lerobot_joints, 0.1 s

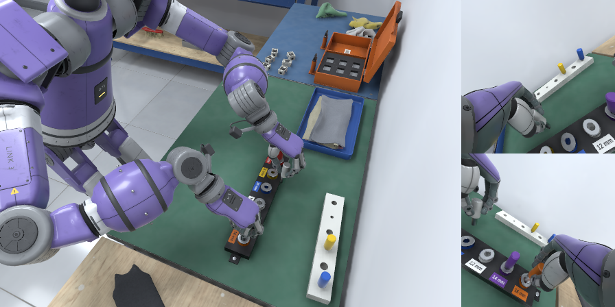R joints 70 48 -61 115 27 -74 62, 526 -159 78, 7 2 -100, 100 0 7, 12, tips 15 34 124, 24 60 125, 6 61 124, -10 43 55. L joints 80 25 -68 101 22 -83 65, 564 33 92, 7 0 -100, -100 0 -7, 11, tips 14 -35 124, 23 -59 124, 6 -63 126, -10 -43 56. Torso joints 437. Base. Camera 648 -516 731, -27 63 -73, 92 40 0
{"right_j1.pos": 70.4, "right_j2.pos": 48.1, "right_j3.pos": -60.7, "right_j4.pos": 115.3, "right_j5.pos": 26.7, "right_j6.pos": -73.7, "right_j7.pos": 61.8, "right_grip.pos": 12, "right_thumb_x.pos": 15.3, "right_thumb_y.pos": 33.7, "right_thumb_z.pos": 123.8, "right_index_x.pos": 23.8, "right_index_y.pos": 60.4, "right_index_z.pos": 125.3, "right_middle_x.pos": 6.4, "right_middle_y.pos": 61.0, "right_middle_z.pos": 124.2, "right_ring_x.pos": -9.9, "right_ring_y.pos": 43.2, "right_ring_z.pos": 55.4, "left_j1.pos": 80.2, "left_j2.pos": 25.1, "left_j3.pos": -67.6, "left_j4.pos": 101.0, "left_j5.pos": 22.4, "left_j6.pos": -83.4, "left_j7.pos": 65.5, "left_grip.pos": 12, "left_thumb_x.pos": 13.7, "left_thumb_y.pos": -34.7, "left_thumb_z.pos": 123.7, "left_index_x.pos": 23.4, "left_index_y.pos": -59.3, "left_index_z.pos": 124.2, "left_middle_x.pos": 6.0, "left_middle_y.pos": -63.0, "left_middle_z.pos": 125.5, "left_ring_x.pos": -10.0, "left_ring_y.pos": -43.1, "left_ring_z.pos": 55.8, "t1.pos": 436.9, "forward.pos": 0.0, "left.pos": 0.0, "turn_left.pos": 0.0}

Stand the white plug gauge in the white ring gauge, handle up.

{"right_j1.pos": 70.2, "right_j2.pos": 48.1, "right_j3.pos": -60.8, "right_j4.pos": 115.2, "right_j5.pos": 26.4, "right_j6.pos": -73.5, "right_j7.pos": 61.8, "right_grip.pos": 0, "right_thumb_x.pos": 17.1, "right_thumb_y.pos": 45.6, "right_thumb_z.pos": 119.9, "right_index_x.pos": 22.8, "right_index_y.pos": 52.9, "right_index_z.pos": 123.2, "right_middle_x.pos": 6.2, "right_middle_y.pos": 57.1, "right_middle_z.pos": 122.2, "right_ring_x.pos": -9.9, "right_ring_y.pos": 43.2, "right_ring_z.pos": 55.3, "left_j1.pos": 80.2, "left_j2.pos": 25.1, "left_j3.pos": -67.6, "left_j4.pos": 101.1, "left_j5.pos": 22.4, "left_j6.pos": -83.5, "left_j7.pos": 65.5, "left_grip.pos": 0, "left_thumb_x.pos": 15.7, "left_thumb_y.pos": -46.7, "left_thumb_z.pos": 120.7, "left_index_x.pos": 22.8, "left_index_y.pos": -55.3, "left_index_z.pos": 122.8, "left_middle_x.pos": 5.8, "left_middle_y.pos": -55.4, "left_middle_z.pos": 122.9, "left_ring_x.pos": -9.9, "left_ring_y.pos": -43.2, "left_ring_z.pos": 55.8, "t1.pos": 436.9, "forward.pos": 0.0, "left.pos": 0.2, "turn_left.pos": 0.0}
